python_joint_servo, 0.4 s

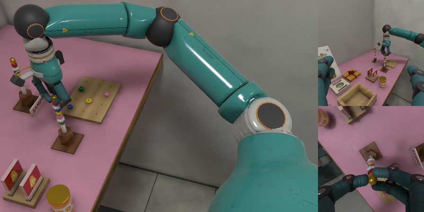R joints 136 63 -78 73 -74 105 -110, 598 -207 966, -1 0 -100, 89 -46 -1, 3, tips 0 -11 129, 12 10 131, -12 8 130. L joints 53 66 56 127 -68 78 -88, 399 274 1151, 61 -79 -7, -80 -60 -6, 126, tips 0 75 145, 12 -74 147, -12 -74 147. Torso joints 302. Base. Camera 162 346 1654, 20 -65 -73, -96 -29 0
right.servo_j([2.375, 1.092, -1.365, 1.271, -1.295, 1.836, -1.919])
right.gripper.move(0.003)
right.move_thumb(0.000, -0.011, 0.129)
right.move_index(0.012, 0.010, 0.131)
right.move_middle(-0.012, 0.008, 0.130)
left.servo_j([0.927, 1.146, 0.976, 2.219, -1.190, 1.366, -1.529])
left.gripper.move(0.126)
left.move_thumb(0.000, 0.075, 0.145)
left.move_index(0.012, -0.074, 0.147)
left.move_middle(-0.012, -0.074, 0.147)
torso.move(0.302)
base.move(0.000, 0.000, 0.000)

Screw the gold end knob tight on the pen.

right.servo_j([2.416, 1.092, -1.438, 1.261, -1.255, 1.804, -1.082])
right.gripper.move(0.000)
right.move_thumb(0.000, -0.008, 0.127)
right.move_index(0.012, 0.005, 0.129)
right.move_middle(-0.012, 0.005, 0.128)
left.servo_j([0.928, 1.148, 0.976, 2.218, -1.190, 1.366, -1.529])
